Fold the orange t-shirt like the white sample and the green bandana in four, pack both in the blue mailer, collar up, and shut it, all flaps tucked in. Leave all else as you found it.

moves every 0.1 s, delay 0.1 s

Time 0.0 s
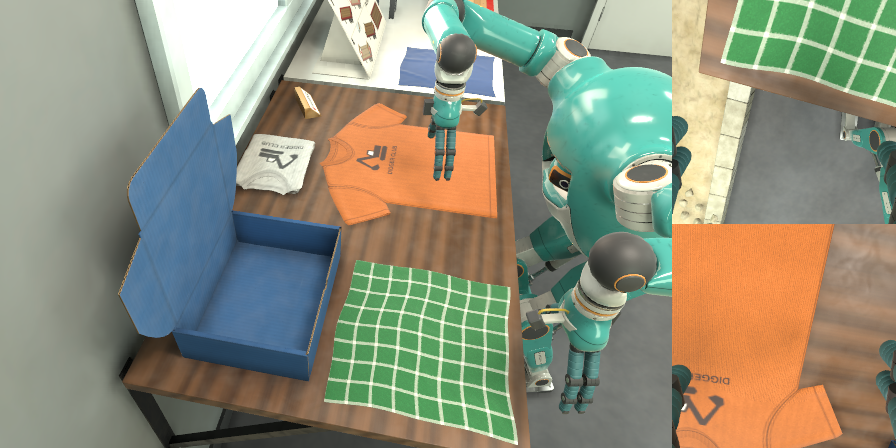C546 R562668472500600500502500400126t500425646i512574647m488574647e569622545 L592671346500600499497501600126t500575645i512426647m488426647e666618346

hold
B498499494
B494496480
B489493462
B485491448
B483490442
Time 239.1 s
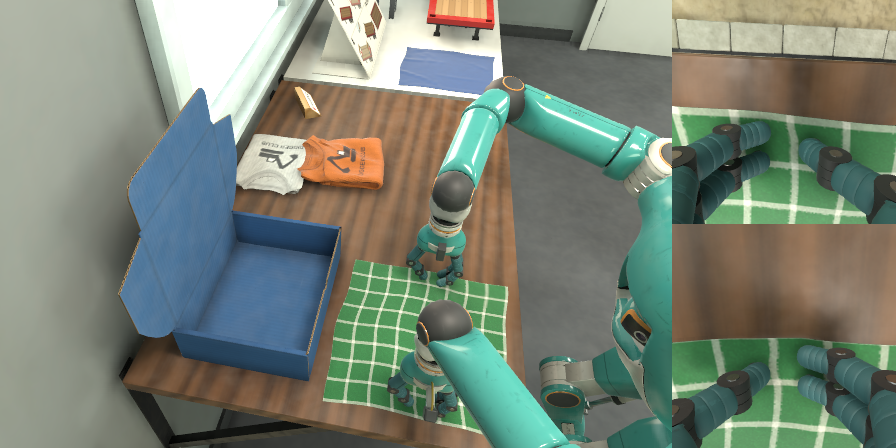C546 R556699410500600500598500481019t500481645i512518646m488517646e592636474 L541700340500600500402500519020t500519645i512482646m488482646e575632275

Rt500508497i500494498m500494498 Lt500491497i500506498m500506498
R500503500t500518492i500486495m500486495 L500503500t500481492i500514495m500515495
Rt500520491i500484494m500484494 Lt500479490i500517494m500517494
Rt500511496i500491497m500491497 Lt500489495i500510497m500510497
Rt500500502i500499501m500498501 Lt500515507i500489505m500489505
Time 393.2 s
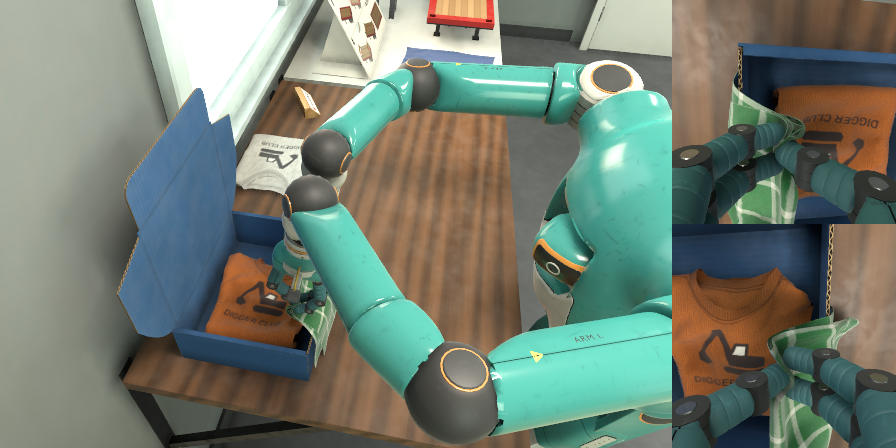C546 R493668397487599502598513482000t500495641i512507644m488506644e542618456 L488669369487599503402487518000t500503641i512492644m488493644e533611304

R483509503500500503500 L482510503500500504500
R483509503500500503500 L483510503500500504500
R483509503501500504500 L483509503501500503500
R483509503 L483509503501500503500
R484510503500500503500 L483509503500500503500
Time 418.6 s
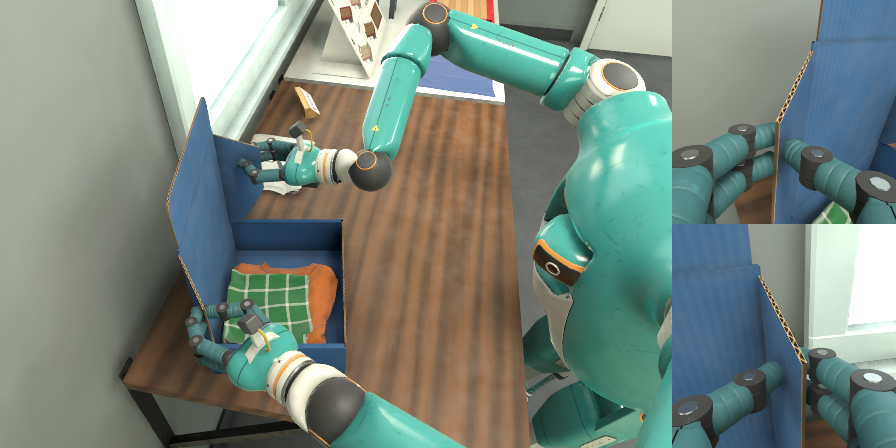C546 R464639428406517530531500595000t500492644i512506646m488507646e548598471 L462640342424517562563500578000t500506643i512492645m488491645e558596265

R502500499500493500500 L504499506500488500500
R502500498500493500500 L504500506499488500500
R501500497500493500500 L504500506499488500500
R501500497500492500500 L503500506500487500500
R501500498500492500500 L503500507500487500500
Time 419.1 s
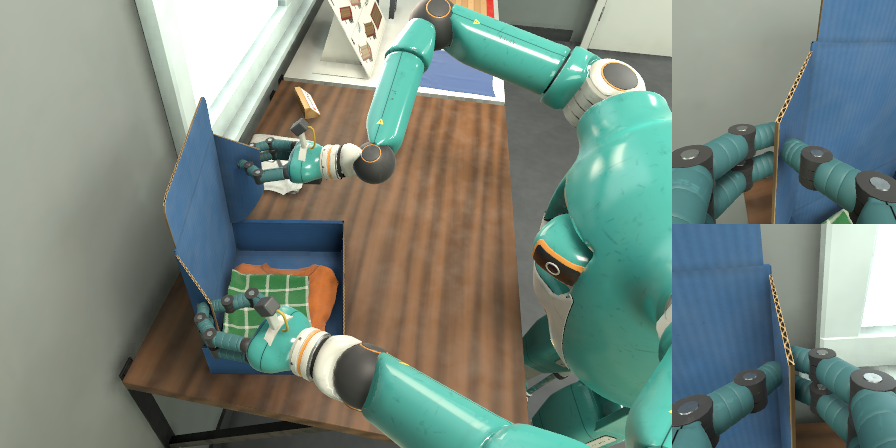C546 R465639427404517520520500598000t500492644i512506646m488507646e550597476 L464640345413518547547500588000t500506643i512492645m488491645e555588271

R501500498500493500500 L503500508500488500500
R501500497500493500500m500488495 L503500508500488500500
R501501497500493499500 L503500508500488500500
R500501498500493499500 L502500509500488500500
R500501498500492500500 L502500509500488500500
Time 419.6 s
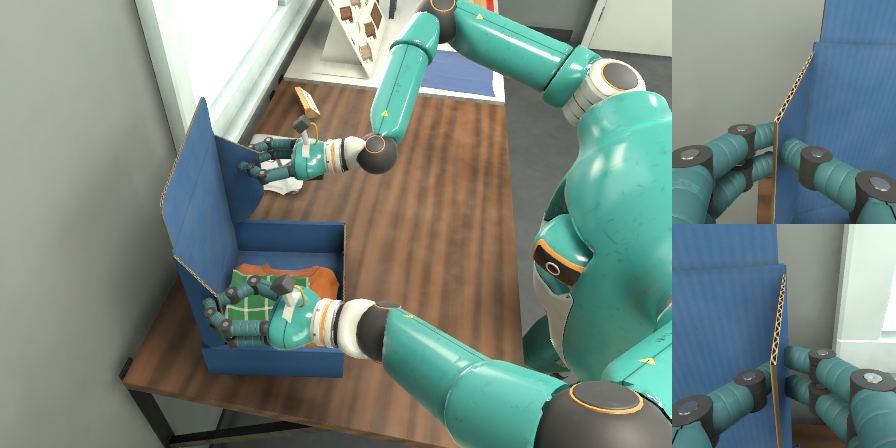C546 R465639426402517507507500600000t500491645i512506646m488506646e553596481 L465640347405518526526500597000t500506643i512492645m488491645e549584281

R500501497500492500500 L501500509500491500500e488497525
R500501497500493500500 L501500509500494500500
R501501498 L501500509500495500500
Rt500518490m500490495 L501501509500495500500
L501501509500495501500
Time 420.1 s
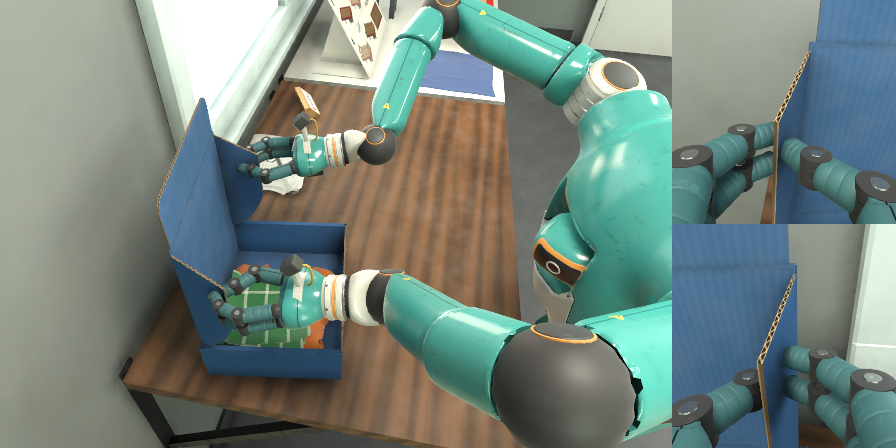C546 R465639425401517497497500600000t500491645i512506645m488505645e556596485 L466640351402518510511500599000t500506643i512492645m488491645e544582291

R501501499500500500500 L500500510501495501500
L500500510501495500500i500514494m500513495
R501500499500501499500 L500500510500496500500
R501500500 L500500510500496500500
L499500510501496500500
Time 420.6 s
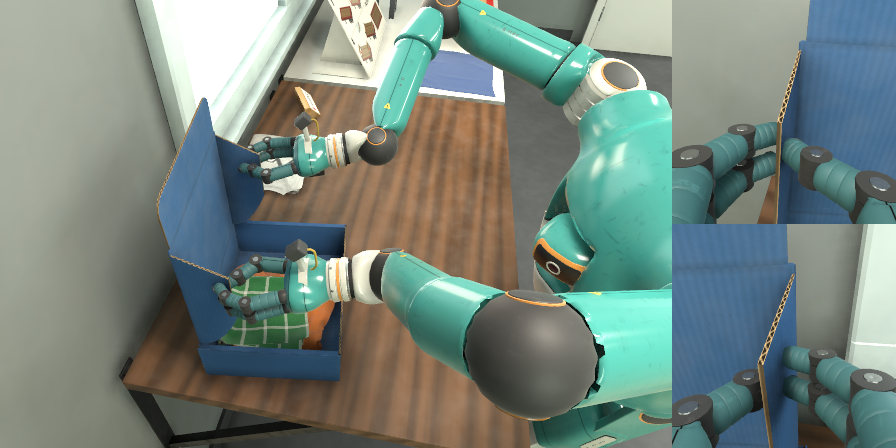C546 R466639425402517498498500600000t500491645i512506645m488505645e556596485 L467640354402517501501500600000t500506643i512492645m488491645e541582299

L499500510501495500500
R501500500500501500500m500491496 L500500510500495500500
L500500510500497500500
R501500500501501500500 L499500510501498500500
L499500509501498500500
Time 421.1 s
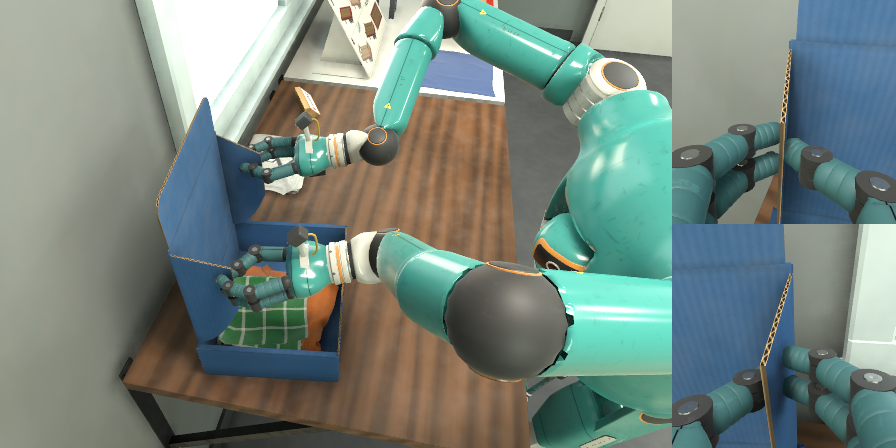C546 R466639425402517499499501600000t500491645i512506645m488505645e556596484 L467640358402518492492501600000t500507643i512492645m488492645e538583306

R501500500500501500500 L499500510500498501500
L499500510500498501500m500510495
R501500501500501500500 L498500510501498500500
L498500510501498500500
L499500511500499500500
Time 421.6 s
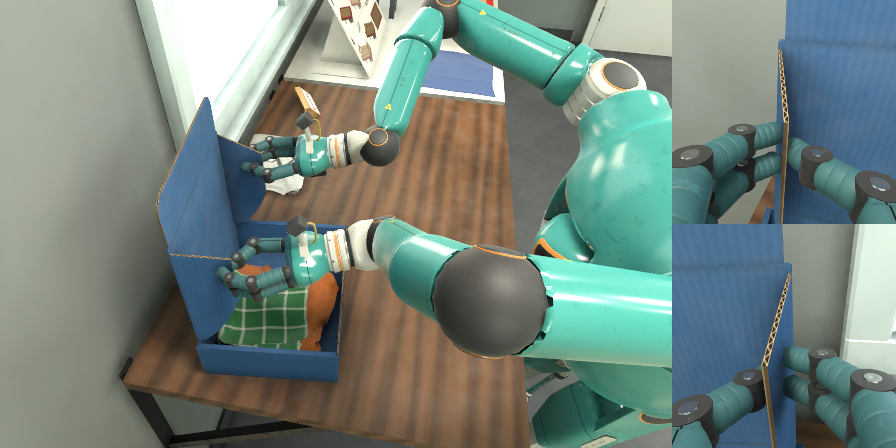C546 R466639426402517501501500600000t500491645i512506645m488505645e555596484 L466640362402517487487500599000t500507643i512492645m488492644e537584312

R501500500500501500500 L498500510500499500500
L498500510500498500500
R501500500501501500500 L498500510501498500500
L498500511501498500500
R501500500500501500500 L497500511
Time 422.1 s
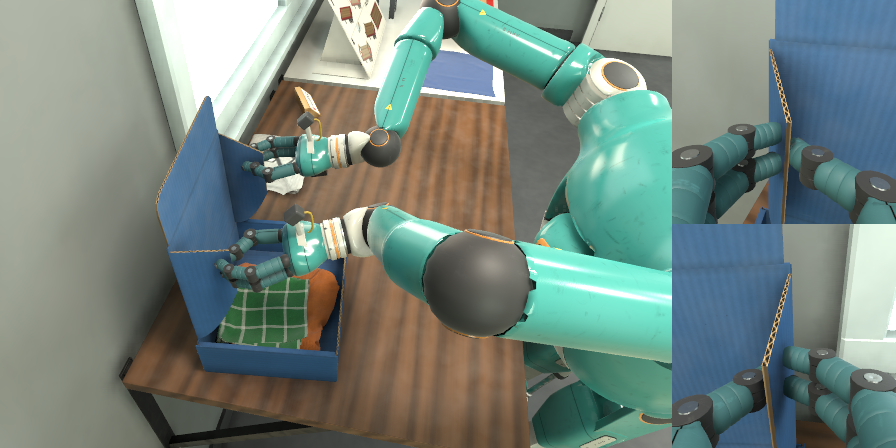C546 R467639426402517502502500600000t500491645i512506645m488505645e555596484 L465640366403518483482500598000t500507644i512492645m488493644e536586318

L497500511500499500500t500484491m500509496
L497500510500498500500
R501500499500500500500 L498500510
L499500508501500500500
hold
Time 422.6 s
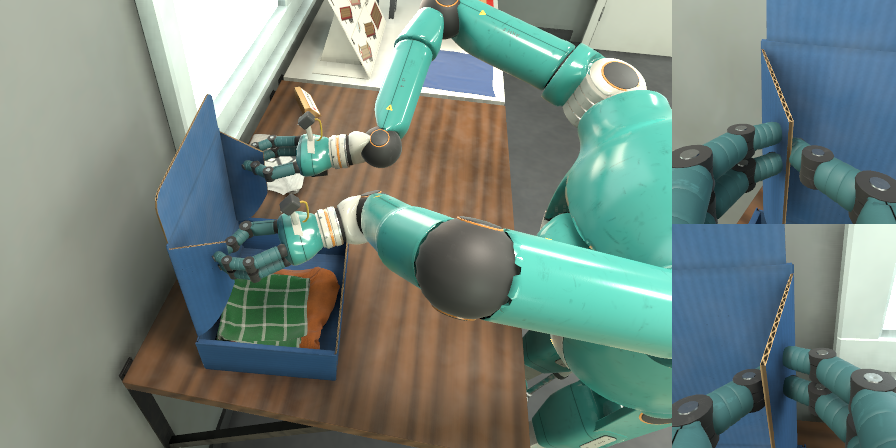C546 R467639427402517504504500600000t500491645i512506645m488505645e555596484 L463640369404517478478500597000t500508644i512492645m488493644e535587323

R500500499501500500500t500519489m500492496
Li500515493m500508497
hold
hold
L501500503500502500500
L501500501500503500500
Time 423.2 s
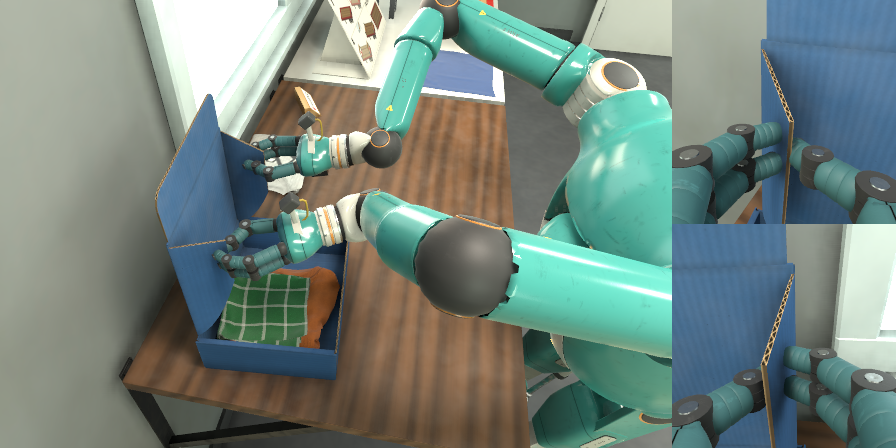C546 R467639427402517505505500600000t500491645i512506645m488506645e555596484 L463640369404517477477500597000t500508644i512492645m488492644e535587324

R500500499500500500500 L502500499500505500500
R500500500 L503500496500507500500
R501500500500501500500 L503500494500508500500
R501500501 L503500492501509500500
R500501501500501500500 L503500491501509500500
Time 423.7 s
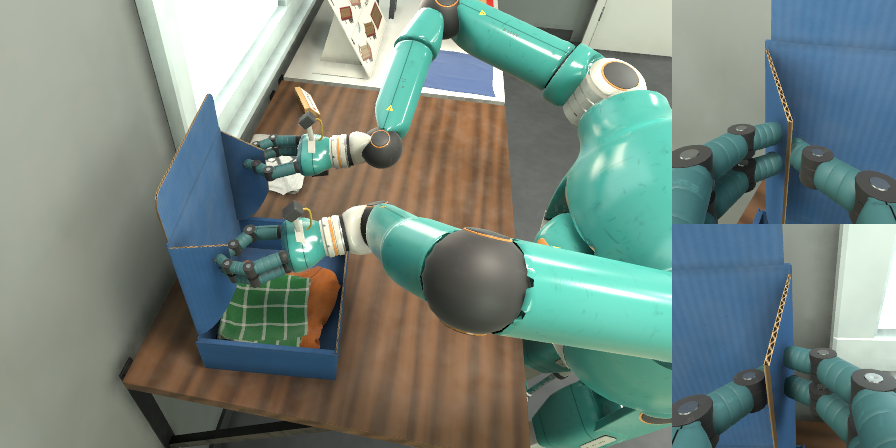C546 R467639428402517506506500600000t500491645i512506645m488506645e555596484 L465640366402517488488500599000t500508644i512492645m488493644e536585316

R500500501 L503500490500509500500
R500500501 L502500491500508500500
R500500501501501500500 L501500492500507500500
L500500495500505500500
R500500500t500514493i500487494m500493498 L500500496500503500500t500488494i500511496m500506498
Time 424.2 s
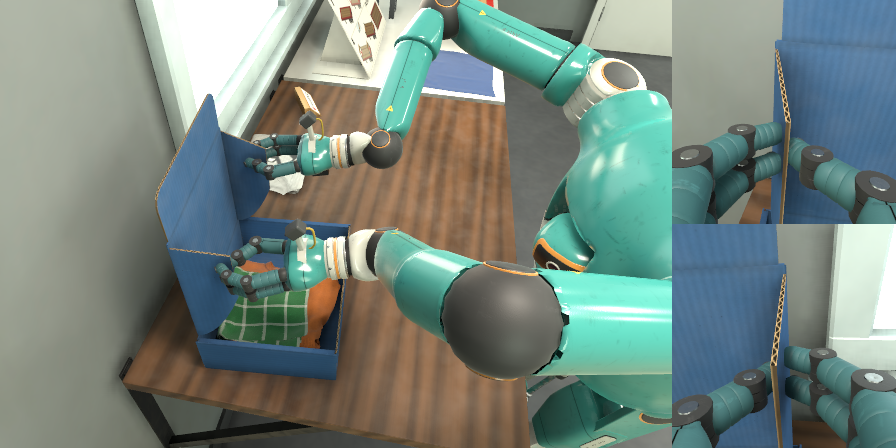C546 R468639428402517507507500600000t500492644i512506645m488506645e555596484 L466640362401517501500500600000t500507644i512492645m488492644e538584307

Rt500505498i500495498m500498499 Lt500496498i500504499m500502499
Rt500499500i500501500m500501500 Lt500501500i500499500m500499500
Rt500498500i500502500m500502500 Lt500502500i500498500m500498500
Rt500497500i500503500m500503500 Lt500502500m500498500
Rt500497500m500503500
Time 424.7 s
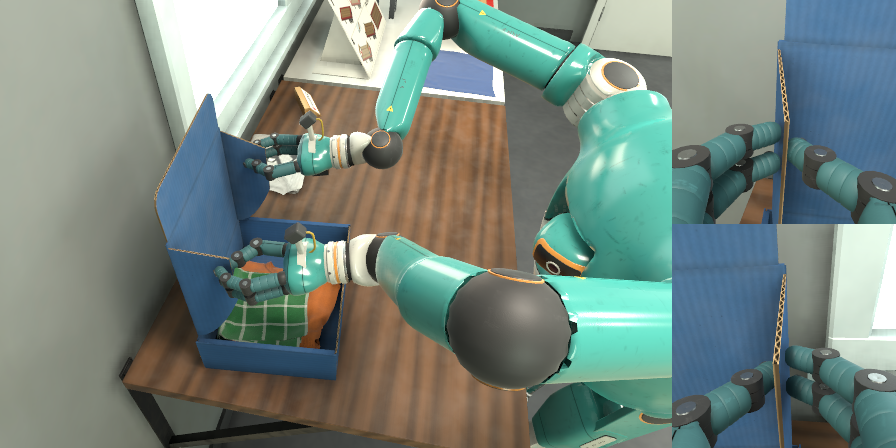C546 R468639428402517507507500600002t500490645i512509646m488509646e555596483 L466640362402517502502500600002t500509644i512490645m488490645e539583304

Rt500498500
Ri500501499
Rt500497499i500504499m500504499 Lt500504500i500497499m500497500
Rt500493500i500509500m500509500 Lt500509501i500491500m500492501
Rt500493500i500510500m500511500 Lt500509501i500489500m500491501
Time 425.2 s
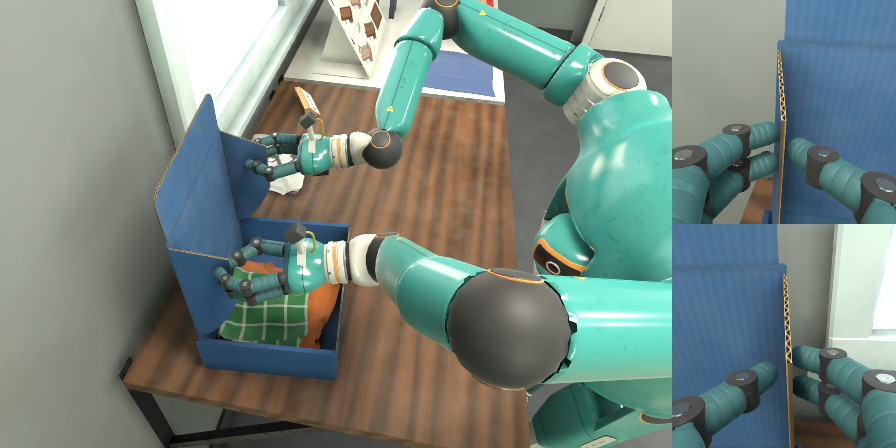C546 R468639428402517507507500600010t500486644i512514646m488513646e555596483 L466640362402517502502500600007t500512644i512488645m488488645e539583305

Rt500495501i500508501m500509501 Lt500507501i500490501m500492501
Rt500497501i500502501m500506501 Li500496501m500494501
Rm500500501 Li500501501m500496501
Rt500493500i500503500m500503500 Lt500506500i500497500m500492500
Ri500505500 Lt500507500i500496500
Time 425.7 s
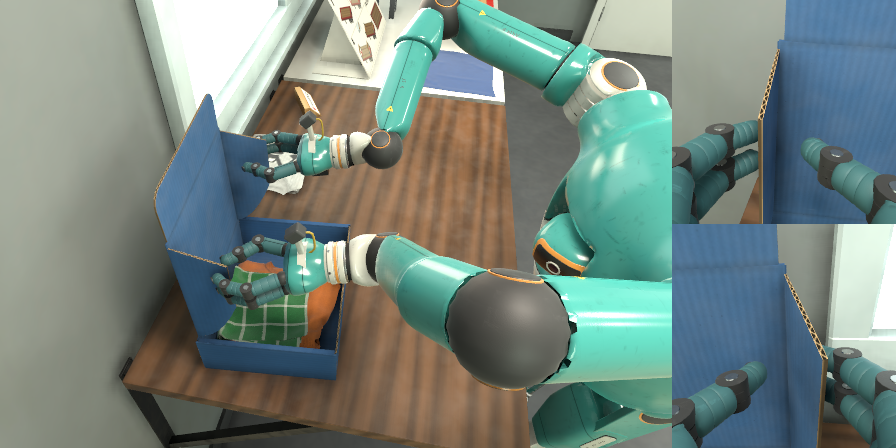C546 R468639428402517507507500600027t500479646i512522647m488523647e555596483 L466640362402517502502500600026t500521645i512478647m488477647e539583305

Li500495500m500498500
Ri500502500
hold
hold
R500500501t500498500i500501500m500501500 L499500500t500502500i500499500m500499500
R499501502t500495500i500504500m500504500 L499500499t500505500i500497500m500496499
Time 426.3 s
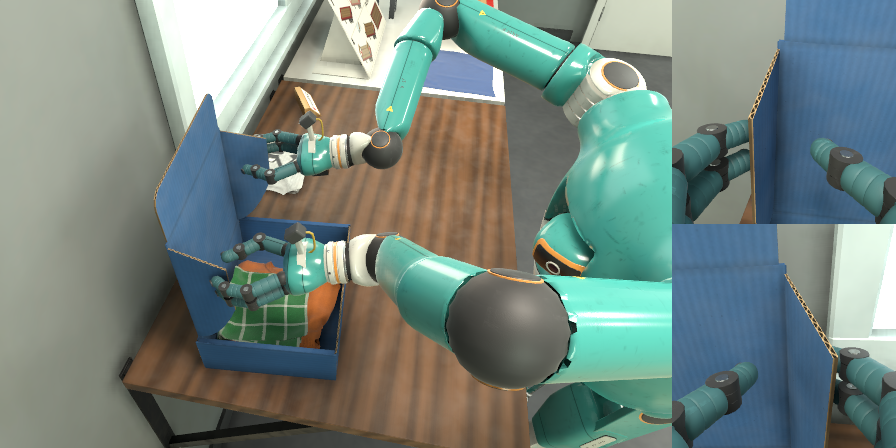C546 R468639428402517507507500600036t500473645i512527647m488527647e555596483 L466640362402517502502500600038t500527645i512473647m488473647e539583305

R498501503 L499501498t500504500
R498500503i500504500 L499501498t500504500i500496500m500496500
R498500503t500496500i500504500m500504500 L498500498t500504500i500496500m500497500
R499500503t500496500i500504500m500504500 L499500497t500504500i500496500m500496500
R499500503t500495500i500505500m500506500 L499500497t500505500i500495500m500496500
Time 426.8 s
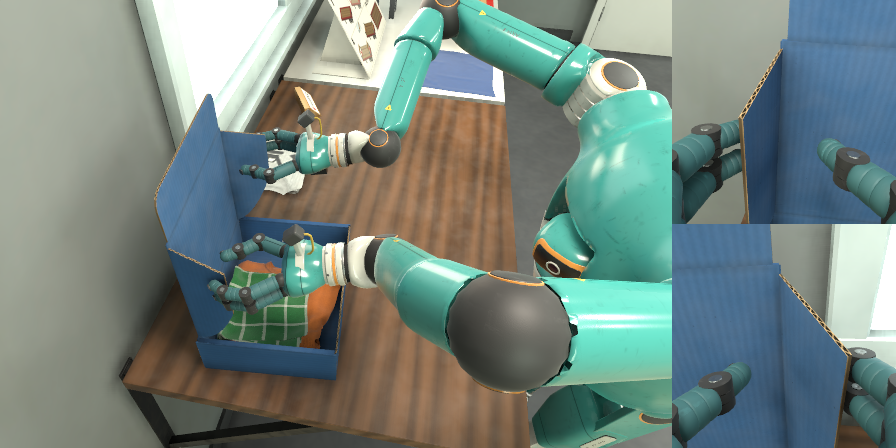C546 R467639430402517507507500600046t500468645i512531647m488531647e555596484 L465640361402517502502500600048t500533645i512468647m488468646e539584304

R499500503m500504500 L499500497t500504500
R500500504t500494500i500506500m500506500 L499500497t500505500i500495500m500495500
R500500504t500496500i500504500m500504500 L500500497t500504500i500496500
R501499504t500494500i500506500m500506500 L500500497t500506500i500494500m500494500
R501500504m500504500 L500500497t500504500i500496500m500497500
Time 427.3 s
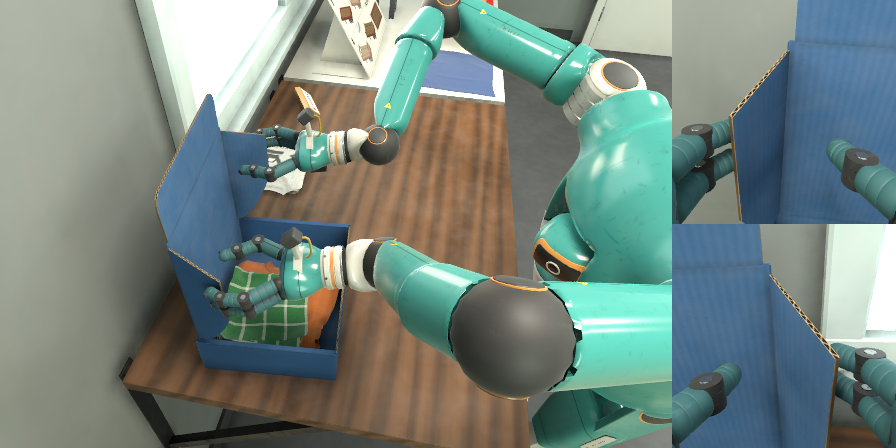C546 R467639432402517507507500600061t500460645i512538647m488539647e556596486 L465640359402517502502500600061t500540645i512462647m488461646e539583302

R501500503t500494500i500506500m500506500 L501500497t500506500i500494500m500494500
R501500503t500497500i500504500m500504500 L501500497t500503500i500496500m500496500
R501500503t500495500i500505500m500505500 L501500498t500505500i500495500m500495500
R502500502 L501500499
R506500501 L504500499
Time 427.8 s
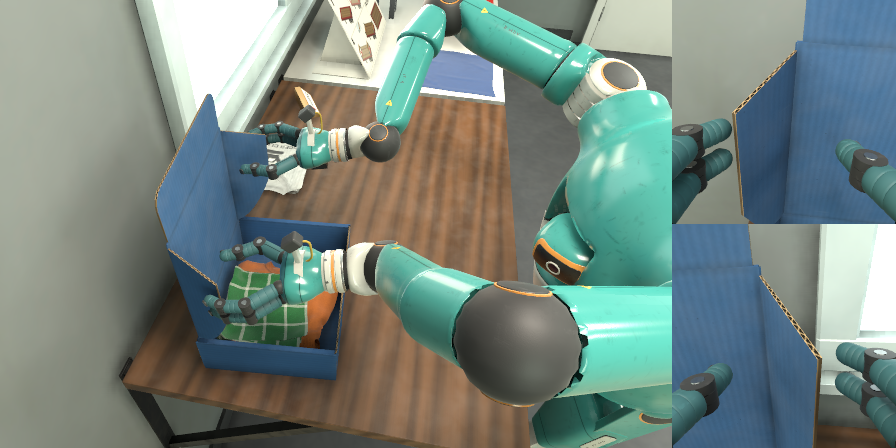C546 R467639433402517507507500600073t500455645i512544647m488545647e557596487 L465640358402517502502500600073t500546645i512456647m488455647e540583301

R511500501 L507499498
R516500500 L511498498
R519500500 L513498498
R520500500 L513498498
R520500500 L513499499
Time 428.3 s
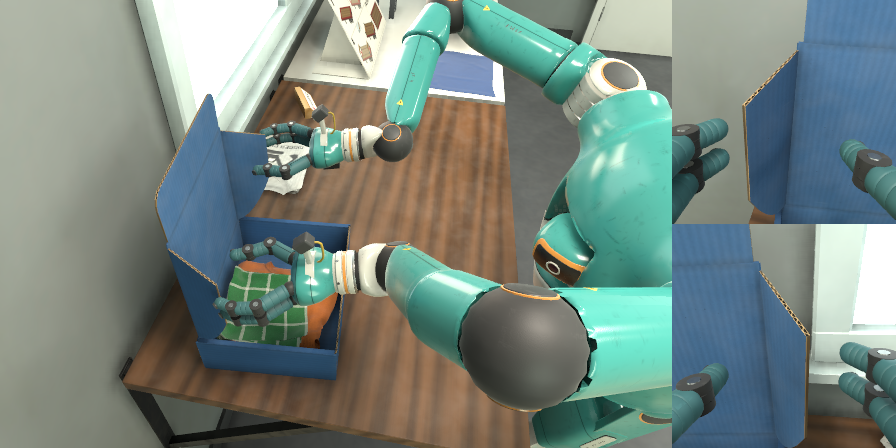C546 R474639434402517507507500600077t500452645i512546647m488547647e559595489 L469639357402517502502500600077t500548645i512454647m488454646e541582300

R520500500 L514499499
R519500500 L513499499
R517500500 L511498499e502494501
R513500500 L509499499e502494500
R507500500
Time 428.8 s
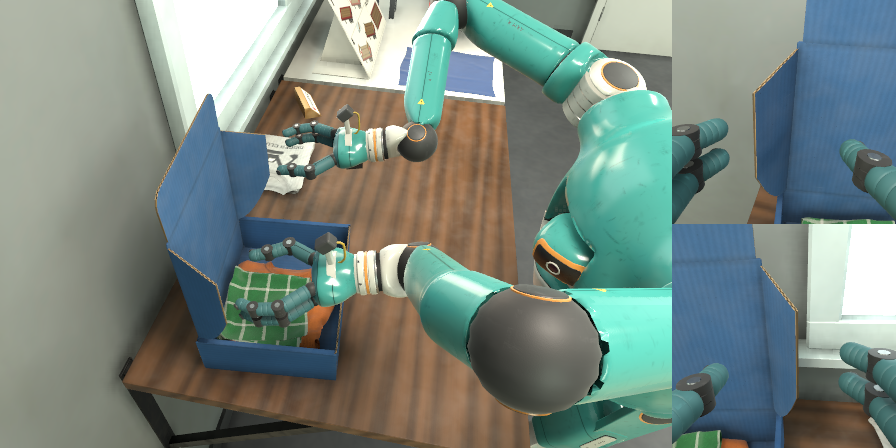C546 R484639434402517507507500600077t500452645i512547647m488547647e562595492 L476638356402517502502499600078t500548645i512454647m488454646e542580299

L501498500
hold
L500500500
R500499500
L500499500501500499500
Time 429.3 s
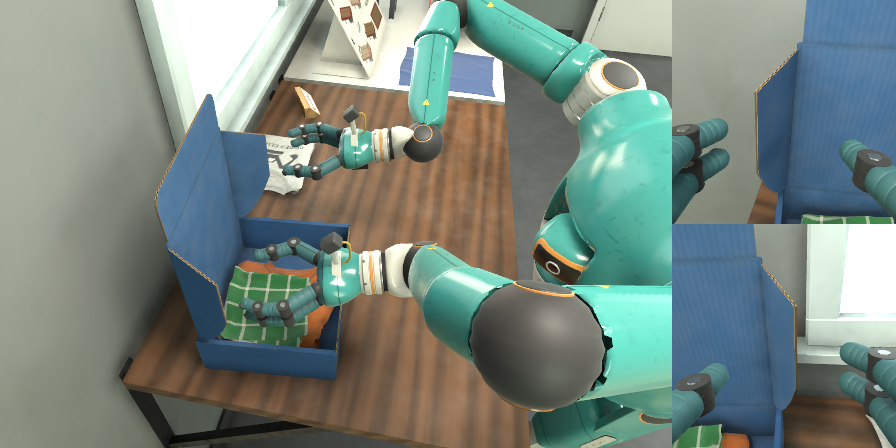C546 R486639434402517507507500600077t500452645i512547647m488547647e562595492 L478638356402517502502500600078t500548645i512454647m488454646e542580299

L500497501502499499500t500499500
L500495503503498499500
L501493504505498498500i500501500m500501500
L501490505507497497500
L500487506509496497500
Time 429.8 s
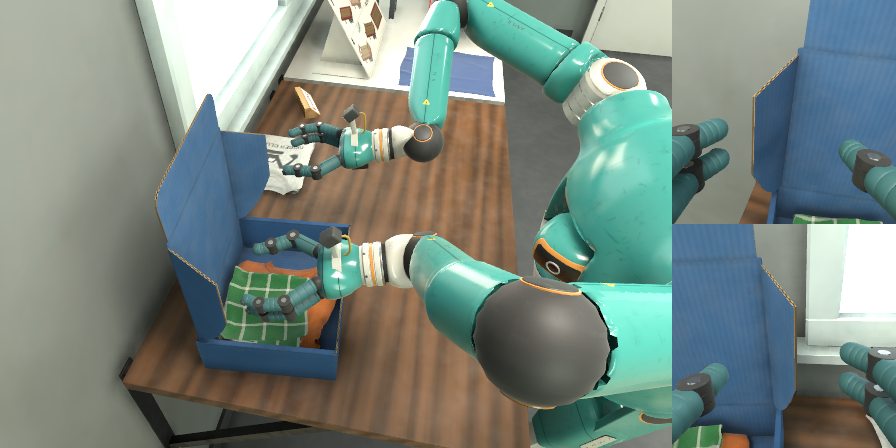C546 R486639434402517507507500600077t500452645i512547647m488547647e562595492 L478636358402520501499493600077t500547645i512454647m488454646e542579299

L500485508510495496500t500496500i500503500m500503500
L500485508511495496500t500498500i500501500m500502500
L500485509511494496500t500495500i500504500m500504500
L499484509511494495500t500499500i500501500m500501500
L499484509511495495500
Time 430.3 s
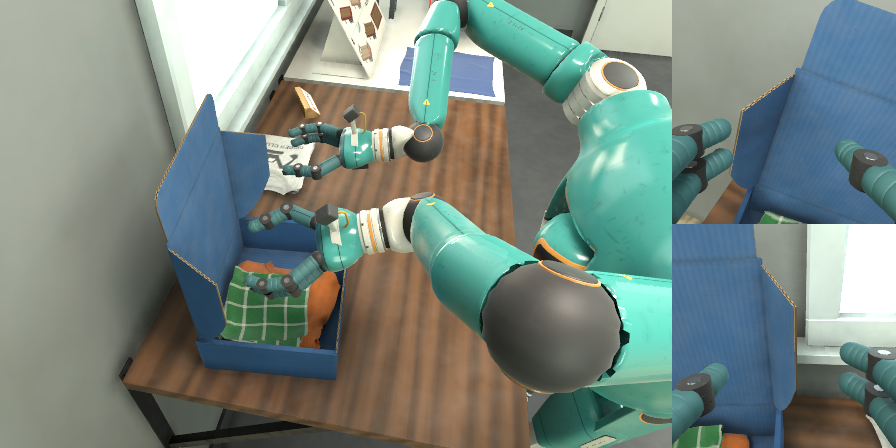C546 R486639434402517507507500600077t500452645i512547647m488547647e562595492 L478628362404527496488474596070t500544645i512456647m488457646e544576300

L498485509511495496500
L498486509512494496500
L498486510512494496500t500499500i500501500m500501500
L499486510511495496500
L499486510511495496500
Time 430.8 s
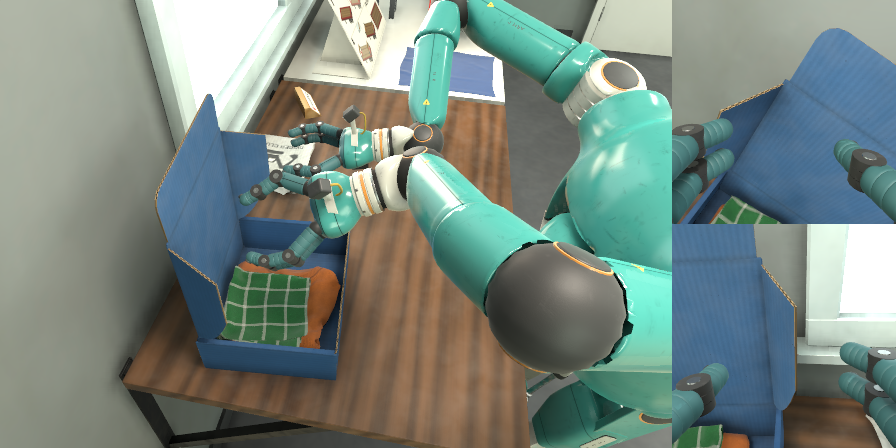C546 R486639434402517507507500600077t500452645i512547647m488547647e562595492 L477619367407537493475454585069t500543645i512457647m488457646e544573303

L498487510512495495500t500495500i500504500m500504500
L497488510512495495500t500499500i500502500m500502500
L497488510511495496500t500495500i500504500m500504500
L498488511511494496500t500501500i500501500m500501500
L498488512511494496500
